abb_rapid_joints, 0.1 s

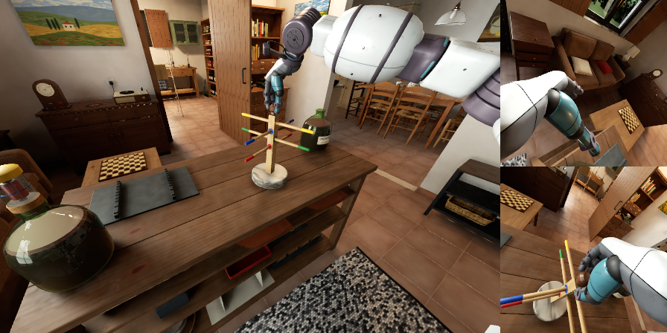R joints 149 61 -100 91 78 -75 43, 831 -432 342, -1 -1 -100, 98 -21 -1, 40, tips 21 27 153, 34 88 155, 9 88 154. L joints 55 53 24 127 43 -104 112, 649 532 359, 78 -37 -51, -23 -92 31, 119, tips 21 14 152, 30 -130 154, 6 -130 154. Torso joints 335. Base. Camera 244 -40 525, 75 -37 -55, -44 -90 0
T_ROB_R: MoveAbsJ [149.3,61.2,-100.5,91.3,77.8,-75.1,42.9], vmax, fine, tool0;
T_ROB_R: g_MoveTo 40.5;
T_ROB_R: Set_thumb [21.3,27.4,153.2];
T_ROB_R: Set_index [33.6,88.2,154.6];
T_ROB_R: Set_middle [8.5,88.4,154.3];
T_ROB_L: MoveAbsJ [55.5,53.2,24.4,127.4,43.4,-104.5,111.7], vmax, fine, tool0;
T_ROB_L: g_MoveTo 119.0;
T_ROB_L: Set_thumb [21.4,13.5,151.9];
T_ROB_L: Set_index [29.9,-129.6,153.6];
T_ROB_L: Set_middle [5.8,-130.1,154.5];
Set_torso [334.9];
Set_base [0.0,0.0,0.0];

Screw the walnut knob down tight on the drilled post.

T_ROB_R: MoveAbsJ [146.9,63.2,-97.3,87.6,90.3,-68.2,16.1], vmax, fine, tool0;
T_ROB_R: g_MoveTo 40.3;
T_ROB_R: Set_thumb [21.6,27.2,152.8];
T_ROB_R: Set_index [33.5,88.3,154.1];
T_ROB_R: Set_middle [8.5,88.7,154.3];
T_ROB_L: MoveAbsJ [55.5,53.2,24.3,127.4,43.3,-104.5,111.7], vmax, fine, tool0;
T_ROB_L: Set_index [29.9,-129.5,153.6];
T_ROB_L: Set_middle [5.8,-130.0,154.5];
Set_base [0.0,-0.1,0.0];
